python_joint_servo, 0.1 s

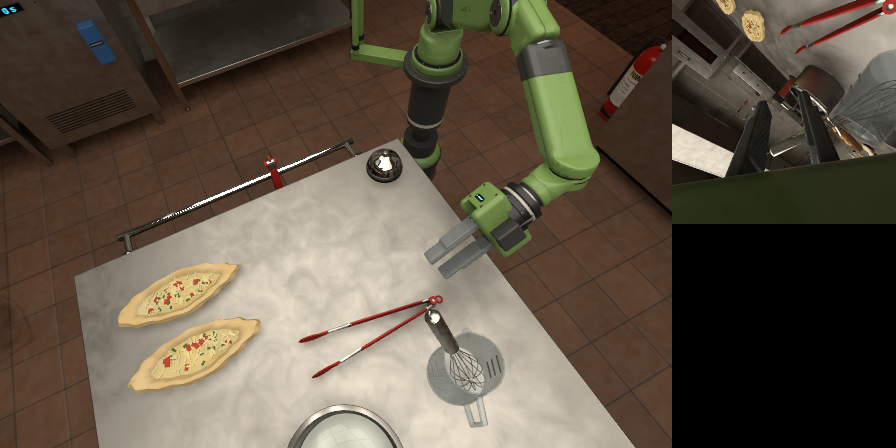R joints -27 54 56 -90 73 19, 646 108 1078, 67 -59 -45, 3 63 -78, 33. Camera 899 68 1628, -44 -21 -87, -32 94 -6
arm.servo_j([-0.468, 0.946, 0.974, -1.570, 1.278, 0.331])
arm.gripper.move(0.033)

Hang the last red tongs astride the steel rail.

arm.servo_j([-0.467, 0.976, 0.907, -1.496, 1.318, 0.414])
